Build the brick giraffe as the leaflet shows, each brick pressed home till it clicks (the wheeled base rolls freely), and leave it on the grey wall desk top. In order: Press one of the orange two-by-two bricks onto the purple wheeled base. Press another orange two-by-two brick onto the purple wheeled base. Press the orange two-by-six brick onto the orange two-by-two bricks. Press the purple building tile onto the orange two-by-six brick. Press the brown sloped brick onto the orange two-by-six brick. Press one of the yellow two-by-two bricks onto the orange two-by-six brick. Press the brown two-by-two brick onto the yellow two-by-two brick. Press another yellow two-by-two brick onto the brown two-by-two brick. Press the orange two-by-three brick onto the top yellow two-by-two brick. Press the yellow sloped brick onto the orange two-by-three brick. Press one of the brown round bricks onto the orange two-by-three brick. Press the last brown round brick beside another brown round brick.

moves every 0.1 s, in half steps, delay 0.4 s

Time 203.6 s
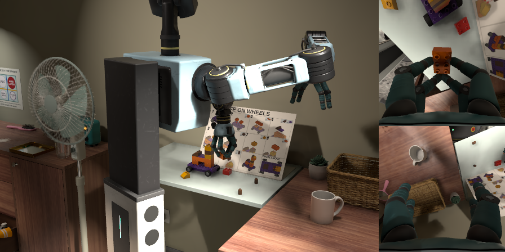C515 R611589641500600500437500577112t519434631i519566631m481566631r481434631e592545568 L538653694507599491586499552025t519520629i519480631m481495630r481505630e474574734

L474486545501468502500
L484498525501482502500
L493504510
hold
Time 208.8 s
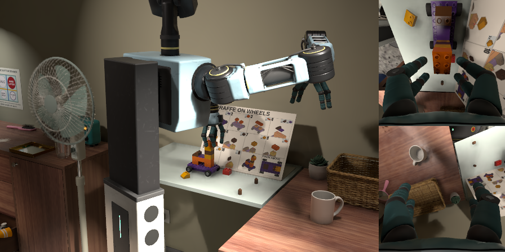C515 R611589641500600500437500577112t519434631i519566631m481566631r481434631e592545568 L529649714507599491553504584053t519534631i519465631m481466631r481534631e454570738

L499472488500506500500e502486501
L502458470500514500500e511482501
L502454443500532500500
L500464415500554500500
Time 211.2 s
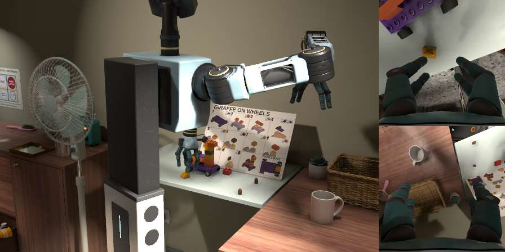C515 R611589641500600500437500577112t519434631i519566631m481566631r481434631e592545568 L498670696491599495549500413052t519534631i519465631m481466631r481534631e453574738

hold
hold
L498510501t500495500i500505500m500505500r500495500
L497524503502500499500
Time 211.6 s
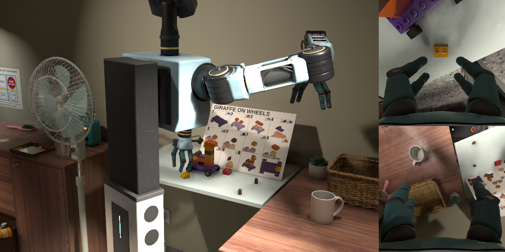C515 R611589641500600500437500577112t519434631i519566631m481566631r481434631e592545568 L493672701490599495542500409052t519534631i519465631m481466631r481534631e444575737

L497536503t500495500i500505500m500505500r500495500
L499540502t500494500i500505500m500505500r500495500
L498534501t500494500i500505500m500505500r500495500
L498524499t500494500i500505500m500505500r500495500
L498514499t500494500i500505500m500505500r500495500
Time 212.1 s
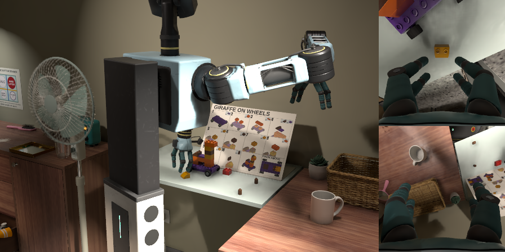C515 R611589641500600500437500577112t519434631i519566631m481566631r481434631e592545568 L493673701490599495542500409046t519531631i519468631m481469631r481531631e445576737

Lt500494500i500505500m500505500r500495500
Lt500494500i500505500m500505500r500495500
Lt500500499i500499500m500505500r500495500
Lt500500499m500505500r500495500
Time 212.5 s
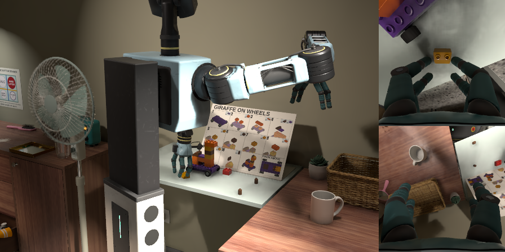C515 R611589641500600500437500577112t519434631i519566631m481566631r481434631e592545568 L493679702490599496542500409034t519524631i519474631m481474631r481526631e447578736

Lm500505500r500495500
Li500501500m500505500r500495500
Li500501500m500505500r500495500
Lm500505500r500495500
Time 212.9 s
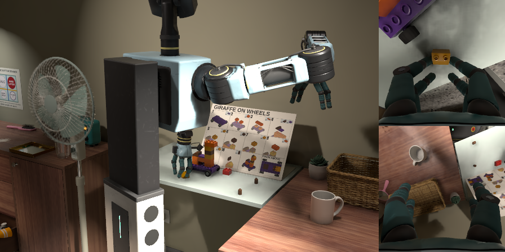C515 R611589641500600500437500577112t519434631i519566631m481566631r481434631e592545568 L493680702491599496542500409030t519521631i519475631m481481631r481519631e447579736

Lm500505500r500495500
Lm500505500r500495500
Lm500505500r500495500
Lm500505500r500495500
